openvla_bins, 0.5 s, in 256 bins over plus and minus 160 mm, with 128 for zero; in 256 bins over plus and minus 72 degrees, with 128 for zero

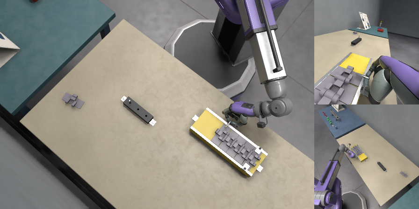R 294 75 1433, -32 63 71, -76 -61 21, 0, tips 18 37 104, 19 56 103, 7 35 81, -8 30 74, -18 31 66. Base. Camera 1426, 1 -33 -95

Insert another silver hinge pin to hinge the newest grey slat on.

137 140 130 128 128 128 0 128 128 128 128 128 128 128 128 128 128 128 128 128 128 128 128 128 128
